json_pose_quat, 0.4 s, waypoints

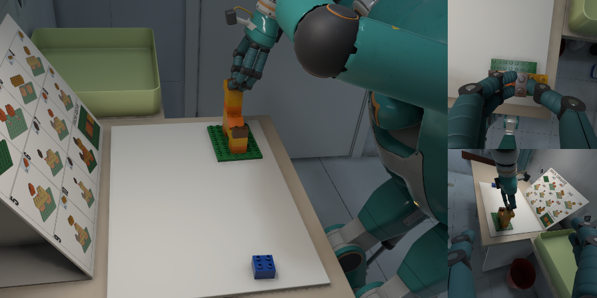R 290 -392 303, 57 73 -38, 81 -40 42, 126, tips 0 -75 146, 12 74 147, -12 74 147. L 416 -164 148, 37 0 -93, -2 -100 -1, 9, tips 0 12 144, 12 -14 146, -12 -15 146. Base. Camera 695 657 586, -25 -78 -58, -96 26 6
{"right": {"position": [0.290, -0.392, 0.303], "rotation": [0.119, -0.639, -0.533, -0.542], "gripper": 0.126, "thumb": [0.000, -0.075, 0.146], "index": [0.012, 0.074, 0.147], "middle": [-0.012, 0.074, 0.147]}, "left": {"position": [0.416, -0.164, 0.148], "rotation": [0.004, -0.982, 0.011, -0.187], "gripper": 0.009, "thumb": [0.000, 0.012, 0.144], "index": [0.012, -0.014, 0.146], "middle": [-0.012, -0.015, 0.146]}, "base": [0.000, 0.000, 0.000]}

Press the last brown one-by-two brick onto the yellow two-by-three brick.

{"right": {"position": [0.291, -0.392, 0.302]}, "left": {"position": [0.417, -0.163, 0.137], "rotation": [0.009, -0.982, 0.012, -0.189], "gripper": 0.000, "thumb": [0.000, -0.009, 0.134], "index": [0.012, 0.004, 0.138], "middle": [-0.012, 0.004, 0.138]}}
